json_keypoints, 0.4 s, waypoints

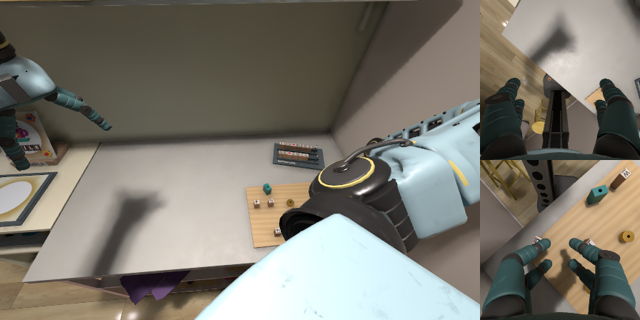R 47 -486 883, -4 44 -90, 100 9 0, 26, tips 19 -21 131, 19 21 132, -19 21 131, -19 -21 131. L 513 -31 1225, 0 0 -100, 0 -100 0, 112, tips 19 66 131, 19 -66 131, -19 -66 131, -19 66 131. Base. Camera 105 -60 1457, 44 -48 -76, -74 -68 0
{"right": {"points": [52.8, -538.1, 991.3, 24.7, -488.0, 883.5, 70.2, -483.6, 883.3], "thumb": [18.6, -21.0, 131.3], "index": [18.6, 21.0, 131.5], "middle": [-18.6, 20.7, 131.1], "ring": [-18.6, -20.7, 131.2]}, "left": {"points": [513.7, -31.1, 1345.0, 513.3, -96.7, 1224.9, 513.3, 35.0, 1225.1], "thumb": [18.6, 66.1, 131.0], "index": [18.6, -66.1, 131.0], "middle": [-18.6, -66.1, 131.0], "ring": [-18.6, 66.1, 131.0]}, "base": [0.0, 0.0, 0.000]}

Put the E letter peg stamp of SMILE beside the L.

{"right": {"points": [-12.3, -506.3, 986.7, -15.1, -445.5, 880.8, 28.2, -461.1, 880.7], "index": [18.6, 21.4, 131.6], "middle": [-18.6, 21.1, 131.2], "ring": [-18.6, -20.7, 131.3]}, "left": {"points": [513.3, -30.9, 1345.0, 513.2, -96.7, 1225.0, 513.2, 35.0, 1225.1]}, "base": [0.1, 0.0, 0.000]}
